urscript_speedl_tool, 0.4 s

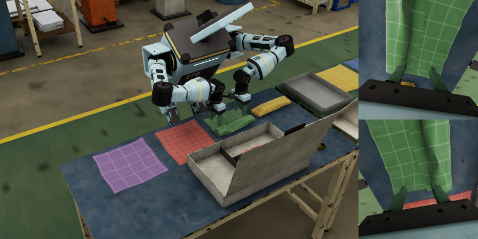R 185 1230 1607, 3 100 -5, 52 -6 -85, 61. L 329 1231 1695, 4 100 -5, -51 6 86, 58. Base. Camera 1272, -1 61 80, 100 1 0

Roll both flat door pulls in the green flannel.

speedl(in_tool([0.001, 0.082, -0.023, 0.08, 0.01, 0.00]), a=5) # right
rq_move(102) # right
speedl(in_tool([-0.001, -0.082, -0.019, -0.07, -0.01, 0.00]), a=5) # left
rq_move(103) # left
set_base([0.000, 0.000, 0.000])
